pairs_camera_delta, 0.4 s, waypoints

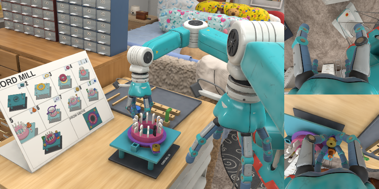R -9 73 1082, -1 96 29, 84 -15 52, 33, tips 0 -23 123, 23 0 123, 0 23 123, -23 0 123. L 160 114 546, -5 90 44, -9 -45 89, 126, tips 0 73 123, 73 0 123, 0 -73 123, -73 0 123. Base. Camera 1380, 5 -90 -44

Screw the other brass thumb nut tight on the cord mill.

R: position x=+0 y=+1 z=+1 rotation rx=+0.7 ry=-50.0 rz=-15.5 grip=-1 thumb thumb_x=+0 thumb_y=+0 thumb_z=+0 index index_x=+0 index_y=+0 index_z=+0 middle middle_x=+0 middle_y=+0 middle_z=+0 ring ring_x=+0 ring_y=+0 ring_z=+0 | L: position x=+0 y=+0 z=+0 | base forward=+0 left=+0 turn_left=+0.0
